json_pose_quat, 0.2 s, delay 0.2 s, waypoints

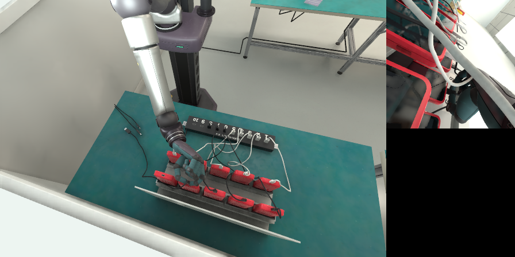R 729 301 206, 99 9 -7, -8 99 13, 0, tips 14 37 105, 18 57 108, 7 45 63, -10 43 56, -22 42 50. Base. Camera 796 372 754, -42 -18 -89, -28 96 -6
{"arm": {"position": [0.729, 0.301, 0.206], "rotation": [0.677, 0.015, 0.732, 0.075], "gripper": 0.000, "thumb": [0.014, 0.037, 0.105], "index": [0.018, 0.057, 0.108], "middle": [0.007, 0.045, 0.063], "ring": [-0.010, 0.043, 0.056], "little": [-0.022, 0.042, 0.050]}, "base": [0.000, 0.000, 0.000]}

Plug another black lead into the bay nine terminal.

{"arm": {"position": [0.730, 0.299, 0.198], "rotation": [0.667, 0.033, 0.741, 0.070], "thumb": [0.020, 0.054, 0.095], "index": [0.023, 0.039, 0.097], "middle": [0.007, 0.044, 0.063], "ring": [-0.010, 0.044, 0.056]}}
